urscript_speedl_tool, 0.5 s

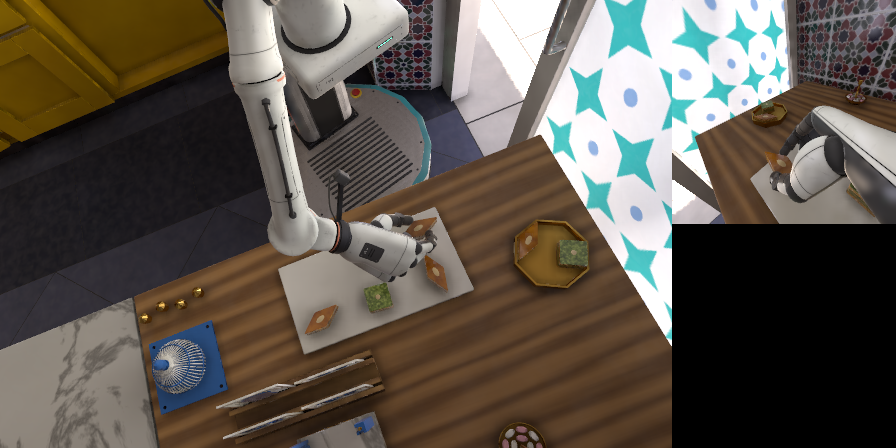R 6 921 301, 41 77 48, 76 0 -65, 17, tips 21 40 176, 22 94 178, 9 62 98, -14 58 87, -30 57 79. Base. Camera 1011, -17 93 33, 98 18 0

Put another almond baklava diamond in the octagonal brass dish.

speedl(in_tool([0.025, 0.040, -0.008, -0.02, 0.00, 0.03]), a=5)
rq_move(252)
set_thumb([0.000, 0.000, 0.000])
set_index([0.000, 0.000, 0.000])
set_middle([0.000, 0.000, 0.000])
set_ring([0.000, 0.000, 0.000])
set_little([0.000, 0.000, 0.000])
set_base([0.000, 0.000, 0.000])
